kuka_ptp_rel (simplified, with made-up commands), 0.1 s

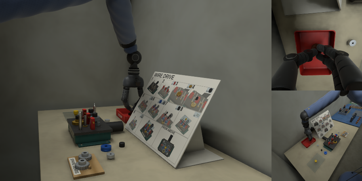R joints 112 10 -123 86 -63 24 -5, 843 17 65, -1 -1 -100, -98 18 1, 0, tips 0 -9 174, 15 9 178, -15 8 177. Torso joints 604. Camera 340 -1029 323, 44 89 -14, 90 -44 3

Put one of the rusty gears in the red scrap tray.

PTP_REL {A1 -0.44, A2 -0.13, A3 -0.08, A4 -0.23, A5 0.17, A6 -0.31, A7 -0.03}
